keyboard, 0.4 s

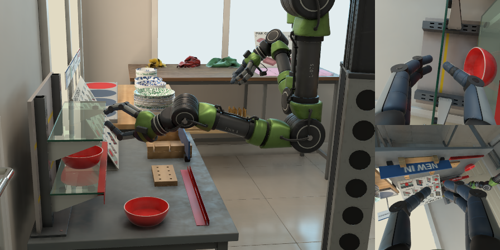R 207 360 1930, -59 62 -52, 47 -27 -84, 25, tips 0 -22 145, 12 21 146, -12 20 146. L -217 370 1352, -94 -12 32, -12 99 2, 20, tips 0 19 145, 12 -18 147, -12 -18 147. Base. Camera 591, 1 28 96, 100 -2 0

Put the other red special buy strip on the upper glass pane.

R> a48 f34 s70 i6 q15 l4 L> d64 r39 s44 k3 e4 j6
